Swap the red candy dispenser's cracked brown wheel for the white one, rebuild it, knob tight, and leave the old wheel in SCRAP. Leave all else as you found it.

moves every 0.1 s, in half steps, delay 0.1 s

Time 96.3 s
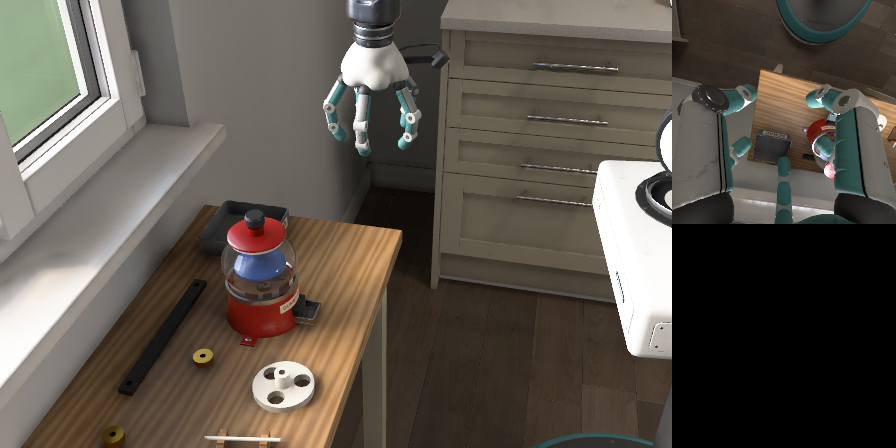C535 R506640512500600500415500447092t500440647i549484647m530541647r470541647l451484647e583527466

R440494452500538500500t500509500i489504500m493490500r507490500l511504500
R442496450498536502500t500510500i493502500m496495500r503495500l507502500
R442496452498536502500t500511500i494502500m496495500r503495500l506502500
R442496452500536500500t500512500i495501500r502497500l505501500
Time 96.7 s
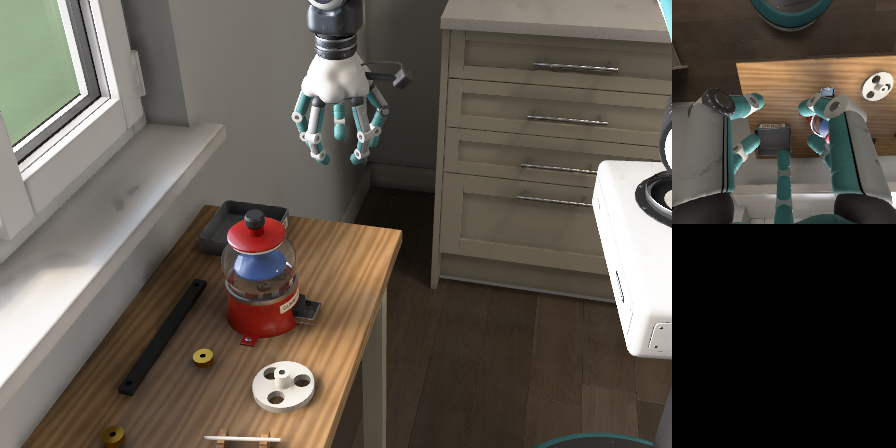C535 R492640500500600500404500473069t500451647i538488647m523532647r477532647l462488647e576529465

R440496452500536500500i498500499m499498499r501499499l502501499
R440498452498536502500t500508498i487504496m492489496r508489496l513504496
R442498452498536502500t500502500i499500500m500499500r501499500l501501500
R442498452500536502500t500504499i497501499m498497499r502497499l503501499
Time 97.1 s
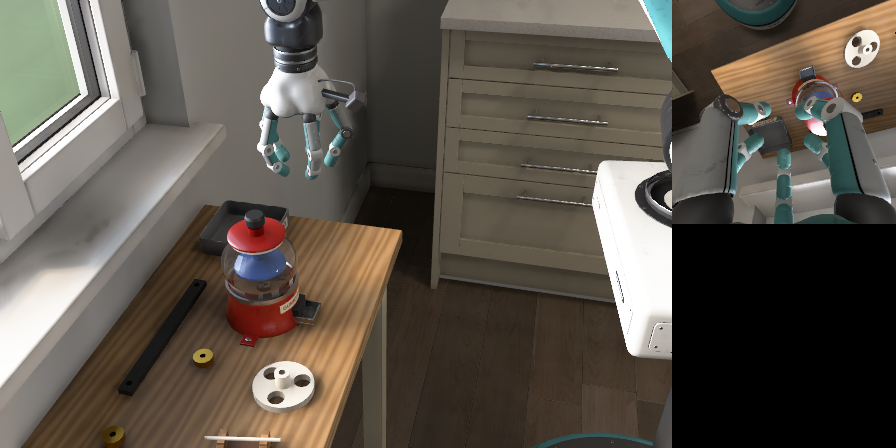C535 R478639489500600500400500501052t500463646i531490645m519526645r481526645l469490645e568533463

R442500452500536500500t500501501i505499502m503505502r497504502l495499502
R447504457500536500500t500501500i503499501m502503501r498503501l497499501
R455506464500536502500
R469508475498536502500
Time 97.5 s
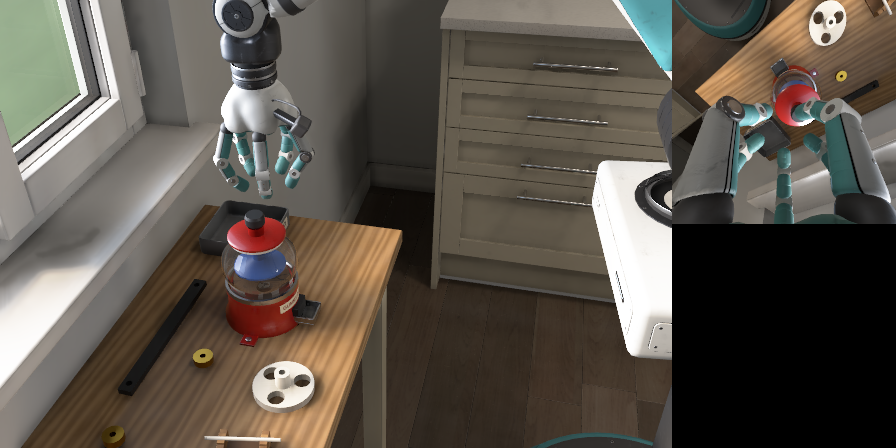C535 R466640479501600501404500529054t500464647i533489647m520528647r479528647l467489647e559538461

R485512486498536502500
R495512497500528500500
R500510500500520500500
R502506502
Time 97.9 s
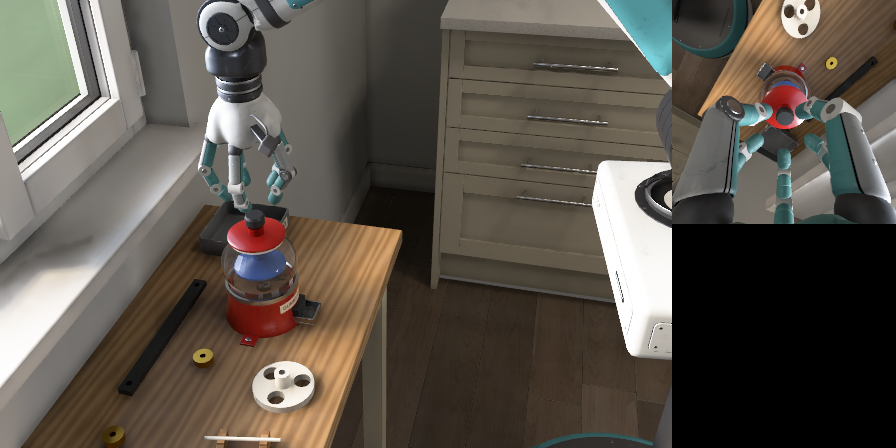C535 R462643476501600500414500551055t500464646i534489647m521529647r479529647l466489647e555541460

hold
hold
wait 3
R504496501
hold
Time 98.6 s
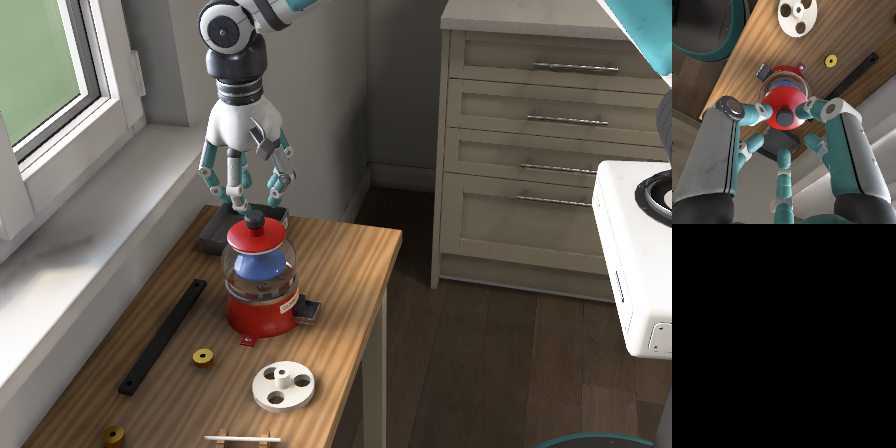C535 R462644476500600500415500553055t500464646i534489647m521529647r479529647l466489647e555541460

hold
hold
R501514504t500503500i497501500m498497500r502497500l504501500
R499530504t500505500i495502500m497496500r503496500l505501500
R499538504m497496500r503496500
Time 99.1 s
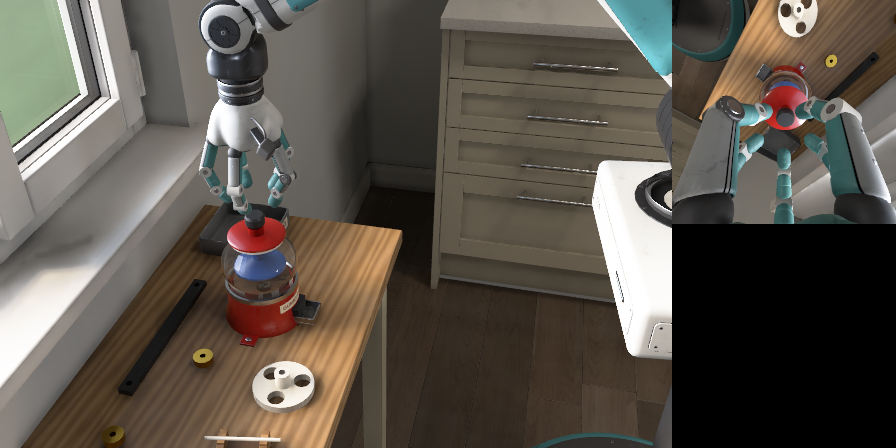C535 R462645476500600500415500553055t500464646i533489647m521528647r479529647l467489647e554541460

R500538502t500505500i494502500m497495500r504495500l506502500
R502530502t500507500i493502500m495493500r505494500l508503500
R502518500t500510500i491503500m494492500r506492500l510503500
Rt500511500i490503500m494491500r507491500
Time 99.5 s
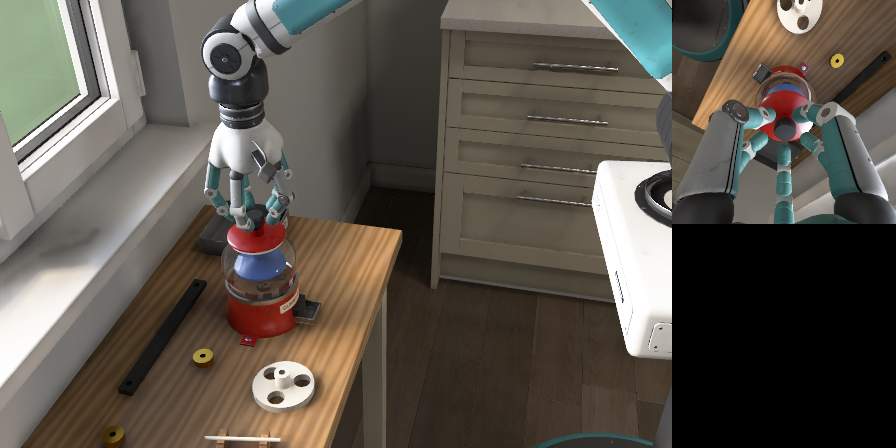C535 R462653477500600500415500553041t500471646i527491647m517523647r483523647l473491647e551544461

R502500502t500505500i495502500m496495500r503495500l506502500
Rt500505500i495502499m499499499l504502499
R502500502t500510494i485505491m490486490r510486490l516506491
Rt500520487i471509480m482475479r518475479l528510480
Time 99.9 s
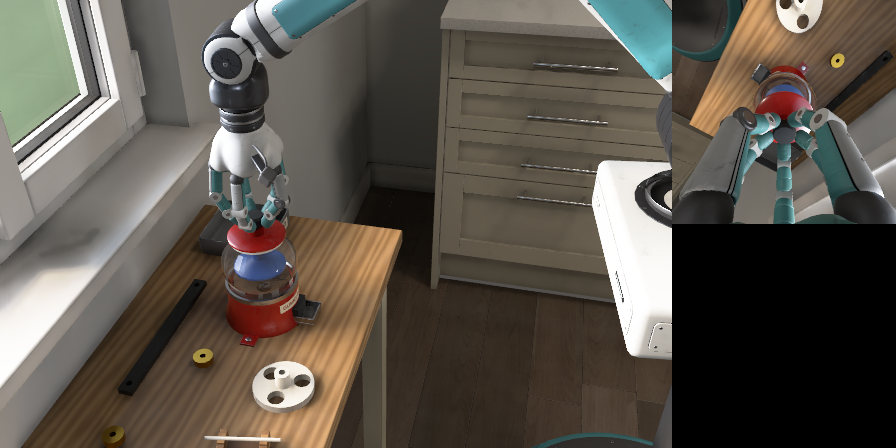C535 R462654477500600500415500553027t500479647i521493648m513518648r487518648l480493647e551544461

Rt500524483i467511474m479471474r521471474l533511474
R502496502500494500500i467512474m479471474r521471474
R502494502498458500500t500526482i464513470m477468470r522469470l535513470
R502494502498418500500t500527481i464513469m477467468r523468468l536514469
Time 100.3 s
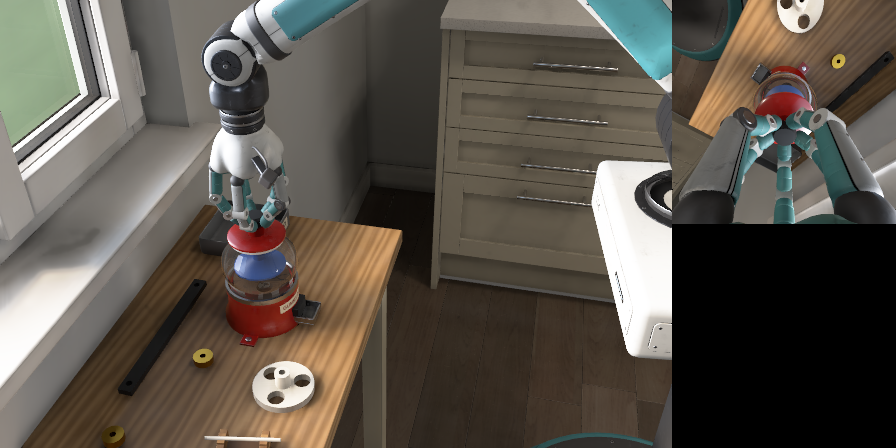C535 R462655477500600500414500551023t500482645i518493646m512516646r489516646l483493646e551544461

R502494502500400502500
R502494500500398502500
R502494500500398500500
R502494500500398500500
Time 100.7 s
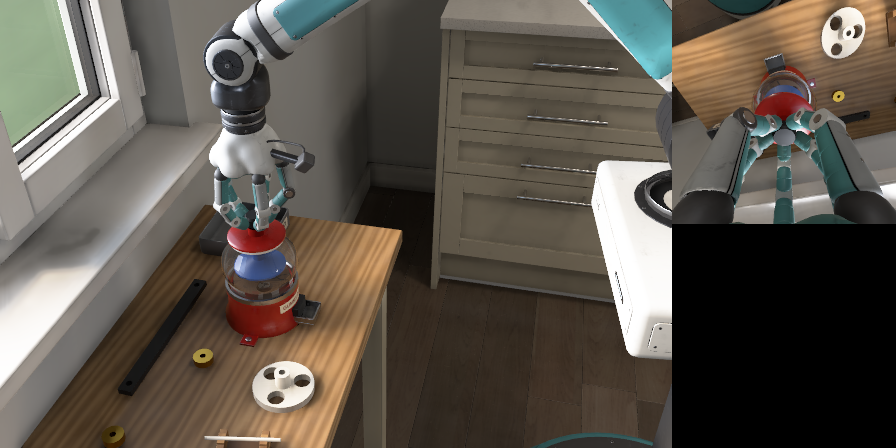C535 R462655477499600500401499484022t500482645i518494645m511516646r488516646l483493645e551544461

R502494500500398500500
R502494500500398500500m478467469l535515469
R502494500500398500500t500523484i468512475m481470474r521471474l532514474
R502494500500398500500t500521487i471511479m483473478r519474478l528514478
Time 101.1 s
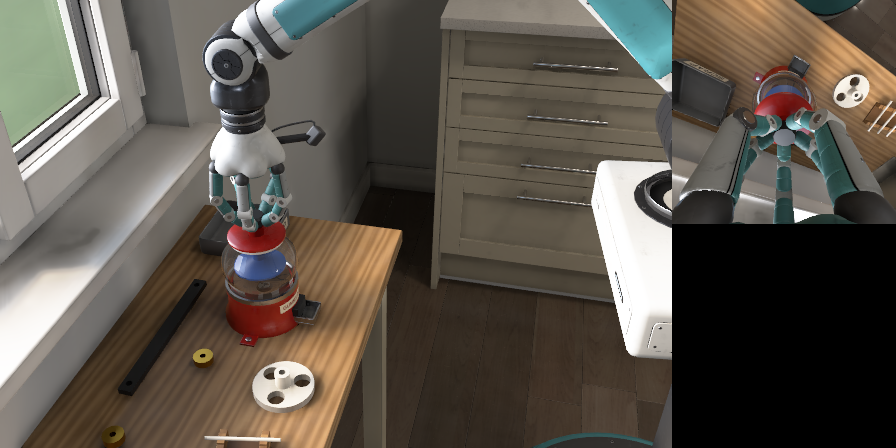C535 R462655477500600500442500419022t500482645i518494645m511516646r488516646l483493645e551544461

R504494499500398500500t500518489i474510482m484476482r517477481l525512482
R504494499500398500500t500517490i476510484m485477483r516478483l524512483
R504494499500398500500t500510495i486506492m491486492r509487492l514507492
R504494499500396500500t500501499i498501499m499498499r501498499l502501499
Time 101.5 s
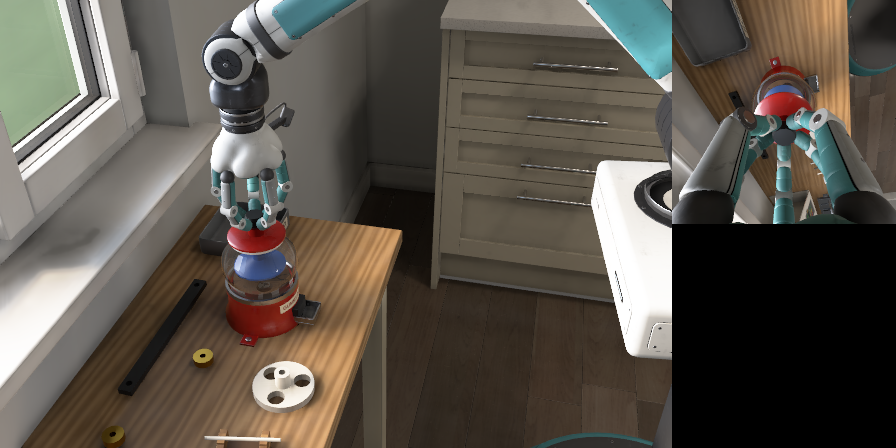C535 R461654477500600500516500401023t500481645i518494646m511516646r488516646l482493646e551544461

R504496499500396500500t500500499i500500499m500500499r500501500l500500499
R504496499500398500500t500500499i500500499m500500499l500500499
R504496499500412500500t500500499i500500499m500500499r500501499l500501499
R504496499500450500500m501501500
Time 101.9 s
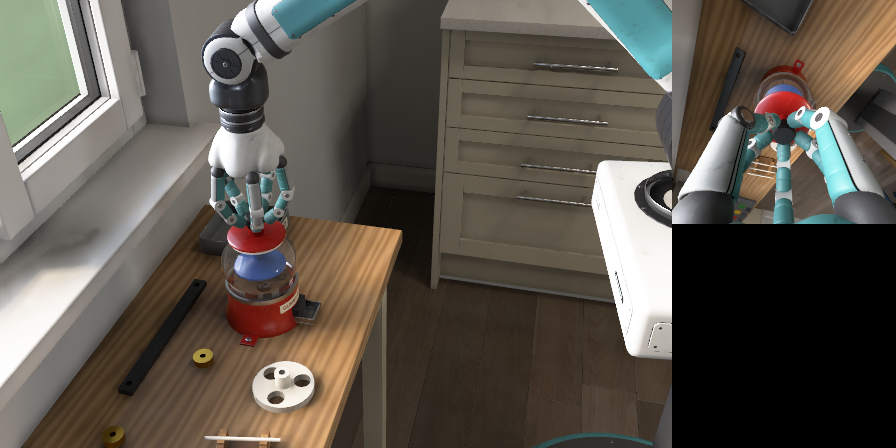C535 R461654477500600500582500442027t500479646i520493646m512518646r487517647l480492646e551544461

Rt500497500i503499500m503503500r498503500l497500500
R502498502t500492500i508498500m505507500r495507500l491499500
Rt500490500i510497500l489498500
R502498502500508500500t500493500i507498500l493499500
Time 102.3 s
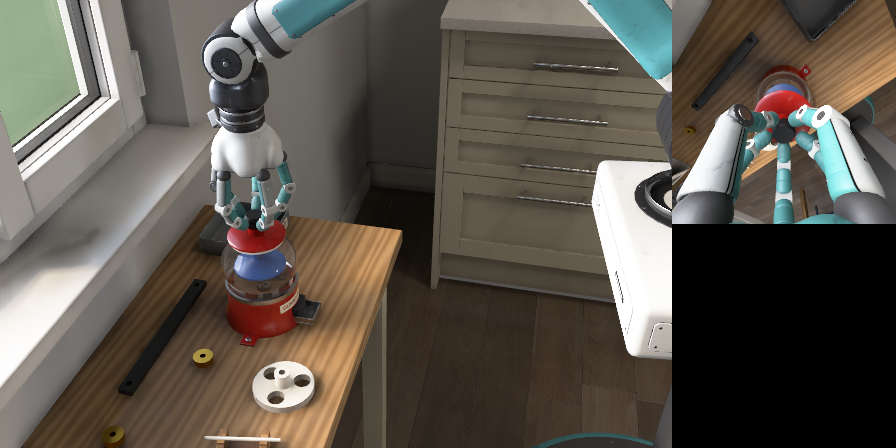C535 R462654477500600500592500462033t500475646i523492646m515520646r486520646l477492646e551544461

R502498502500544500500t500497501i503499501m502502501
R502498502500582500500t500500501r499501501
R502500502500600500500
R502500500500604500500
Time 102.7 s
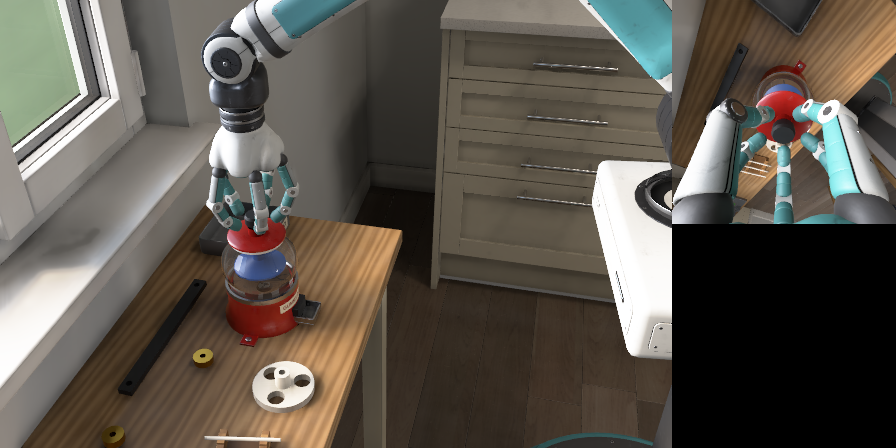C535 R462654477500600500581500441045t500468646i530490646m518525646r482524646l470491646e551544461

R502498500500604500500
R502498502500604500500
R502498502500604500500
R502498502500602500500t500501500i499501500m499499500r501499500l499500501
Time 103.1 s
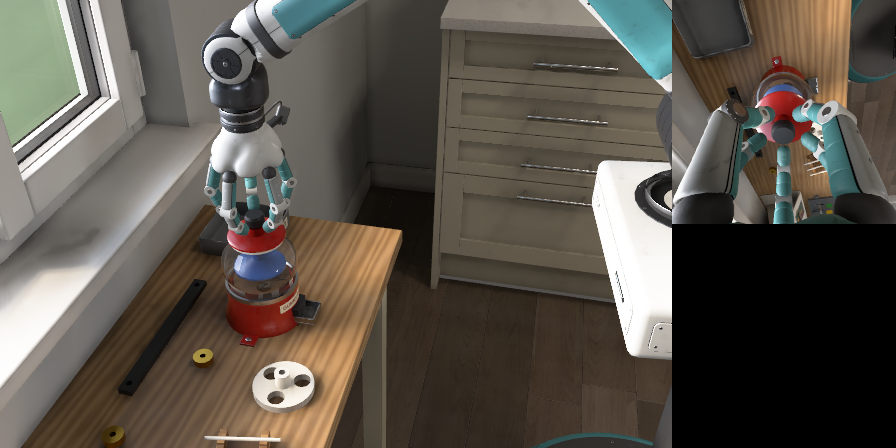C535 R462654477500600500514500401046t500469647i529490647m518525647r482525647l470491646e551544461

R502498502500602500500t500504500i496502500m498497500r502497500l503501501
R502498502500604500500l504501501
R502498502500604500500t500504499i495502498m497495498r503495498l505501498
R502498500500602500500t500510496i486504494m491488494r509488494l514504494
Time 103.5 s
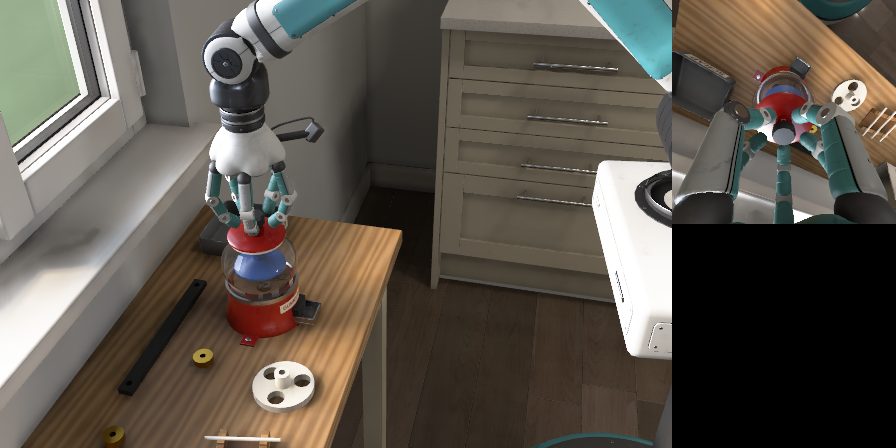C535 R462654477500600500432500427041t500472647i527491647m517523647r483523647l472491647e551544461

R502498500500602500500t500501500i500499500m499500500r501500500l501500500
R502498502500604500500t500498501i503499502
R502498502500604500500m504506503r496504502
R502498502500604500500m502503501
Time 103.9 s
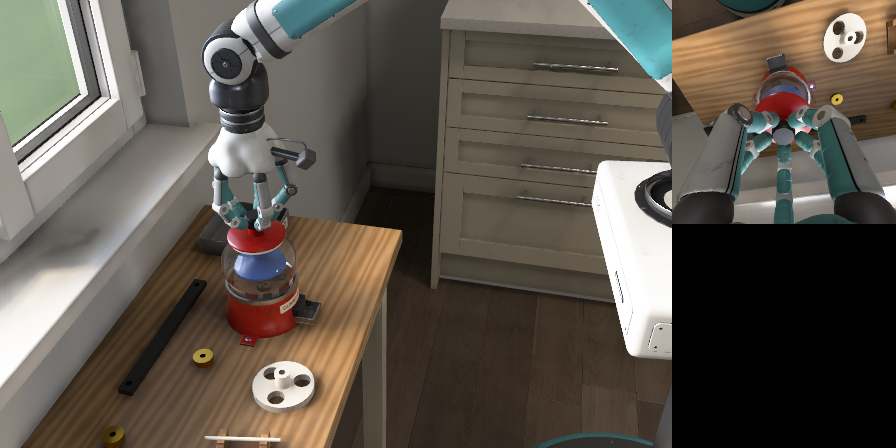C535 R462654477500600500400500498032t500475646i523492646m514519646r486520646l477492646e551544461

R502498502500604500500i501500500r499501500
R502498502500604500500
R502498502500602500500
R502498502500602500500
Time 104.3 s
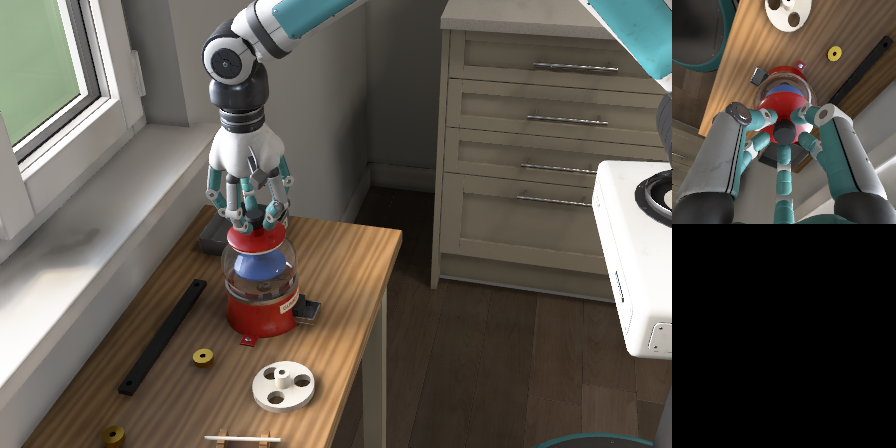C535 R462654477500600500429500570038t500473647i526492647m516522647r484522646l475492647e551544461

R502498502500604500500
R502498502500604502500
R502498500500604502500
R502498500500604500500
